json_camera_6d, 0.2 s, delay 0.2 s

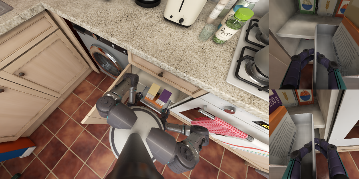R 275 172 773, 47 -51 72, 84 51 -19, 0, tips 0 -5 96, 8 4 97, -8 4 96. L 59 40 823, 48 -51 71, 84 51 -20, 0, tips 0 5 96, 8 -4 96, -8 -4 97. Camera 1265, 0 -36 -93
{"right": {"position": [0.275, 0.172, 0.773], "rotation": [0.269, -0.692, -0.670, 0.839, 0.510, -0.189], "gripper": 0.000, "thumb": [0.000, -0.005, 0.096], "index": [0.008, 0.004, 0.097], "middle": [-0.008, 0.004, 0.096]}, "left": {"position": [0.059, 0.040, 0.823], "rotation": [0.264, -0.693, -0.671, 0.836, 0.511, -0.199], "gripper": 0.000, "thumb": [0.000, 0.005, 0.096], "index": [0.008, -0.004, 0.096], "middle": [-0.008, -0.004, 0.097]}}

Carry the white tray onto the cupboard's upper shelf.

{"right": {"position": [0.307, 0.090, 0.805], "rotation": [0.268, -0.691, -0.672, 0.839, 0.510, -0.189], "gripper": 0.000, "thumb": [0.000, 0.014, 0.084], "index": [0.008, -0.011, 0.088], "middle": [-0.008, -0.009, 0.089]}, "left": {"position": [0.090, -0.041, 0.855], "rotation": [0.262, -0.692, -0.673, 0.837, 0.510, -0.199], "gripper": 0.000, "thumb": [0.000, -0.012, 0.085], "index": [0.008, 0.007, 0.090], "middle": [-0.008, 0.010, 0.089]}}
